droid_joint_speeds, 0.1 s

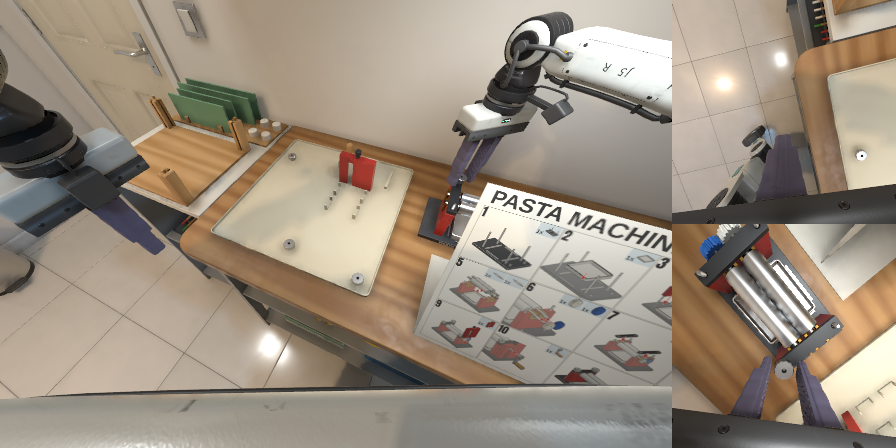R joints 97 43 -97 74 -84 89 -165, 557 -300 119, 0 0 -100, -28 96 0, 35. L joints 94 70 -79 125 100 -101 116, 352 292 168, 0 -1 -100, 86 -50 0, 0. Torso joints 387. Base. Camera 144 -1 488, 61 -1 -80, -2 -100 0

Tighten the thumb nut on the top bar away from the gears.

[0.00, -0.01, 0.00, -0.01, 0.00, 0.00, -0.04, 1.00, 0.00, 0.00, 0.00, 0.00, 0.00, 0.00, 0.00, 1.00, 0.000, 0.000, 0.000, 0.00]
